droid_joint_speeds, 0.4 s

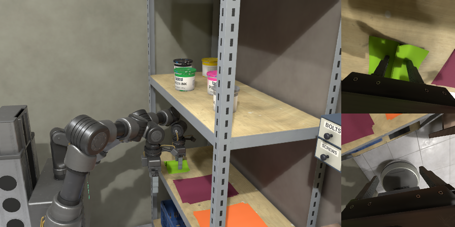R joints 165 3 -132 103 -33 65 -164, 404 -66 731, 0 0 -100, 0 -100 0, 110. L joints 128 -13 125 82 71 40 30, 582 338 579, 0 0 -100, 6 -100 0, 48. Torso joints 180. Camera 289 -1191 1407, 15 93 -33, 99 -16 0

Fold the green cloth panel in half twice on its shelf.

[0.00, 0.00, 0.00, 0.00, 0.00, 0.00, 0.00, 0.00, 0.01, 0.01, 0.00, -0.01, 0.01, 0.02, 0.01, 0.54, 0.000]
